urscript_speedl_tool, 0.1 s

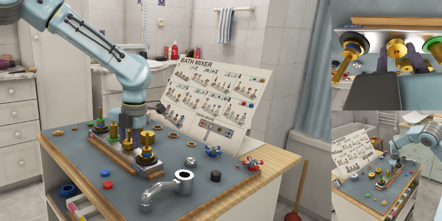R -75 307 654, 0 100 0, -81 0 59, 39. Base. Camera 1179, 1 30 95, 100 -4 0

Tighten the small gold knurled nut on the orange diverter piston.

speedl(in_tool([0.039, 0.007, 0.000, 0.00, 0.00, 1.91]), a=5)
rq_move(254)
set_base([0.000, 0.000, 0.00])
